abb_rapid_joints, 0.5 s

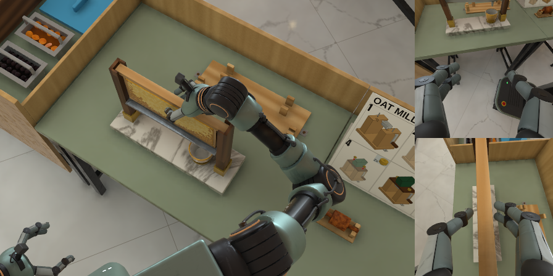R joints 14 48 126 59 -85 93, 523 -286 302, 57 29 -77, 47 -88 1, 36, tips 0 -27 146, 12 26 147, -12 26 147. L joints -17 39 135 75 -71 42, 363 138 196, 24 -75 -62, -96 -27 -4, 86, tips 0 52 145, 12 -51 147, -12 -50 147. Torso joints 724. Base. Camera -10 -87 1365, 35 -19 -92, -48 -88 0
T_ROB_R: MoveAbsJ [13.8,48.1,126.4,58.8,-85.5,93.2], vmax, fine, tool0;
T_ROB_R: g_MoveTo 36.2;
T_ROB_R: Set_thumb [0.0,-27.4,145.8];
T_ROB_R: Set_index [11.5,25.8,147.0];
T_ROB_R: Set_middle [-11.5,25.8,146.8];
T_ROB_L: MoveAbsJ [-17.0,38.8,134.6,74.8,-70.6,42.1], vmax, fine, tool0;
T_ROB_L: g_MoveTo 85.9;
T_ROB_L: Set_thumb [0.0,52.5,145.3];
T_ROB_L: Set_index [11.5,-50.6,146.6];
T_ROB_L: Set_middle [-11.5,-50.5,146.6];
Set_torso [723.5];
Set_base [0.0,0.0,0.0];

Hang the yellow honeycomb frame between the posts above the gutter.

T_ROB_R: MoveAbsJ [18.9,68.9,130.1,76.7,-79.2,102.7], vmax, fine, tool0;
T_ROB_R: g_MoveTo 46.1;
T_ROB_R: Set_thumb [0.0,-31.7,145.8];
T_ROB_R: Set_index [11.5,31.0,147.1];
T_ROB_R: Set_middle [-11.5,31.0,146.8];
T_ROB_L: MoveAbsJ [-17.0,38.7,134.6,74.8,-70.7,42.2], vmax, fine, tool0;
T_ROB_L: g_MoveTo 86.0;
T_ROB_L: Set_thumb [0.0,52.3,145.3];
T_ROB_L: Set_index [11.5,-50.9,146.6];
T_ROB_L: Set_middle [-11.5,-50.8,146.6];
Set_base [0.1,0.1,0.0];
